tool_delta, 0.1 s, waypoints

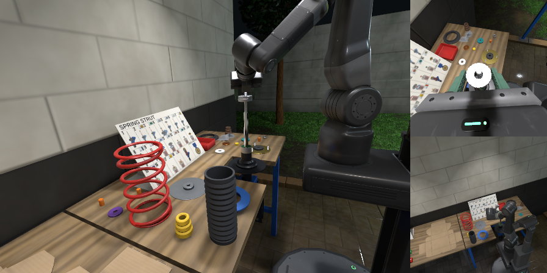R 157 91 801, 10 70 70, 99 0 -14, 58. Base. Camera 418, -2 30 95, 100 8 0

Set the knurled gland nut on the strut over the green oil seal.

R457501543500500500490 B500500500
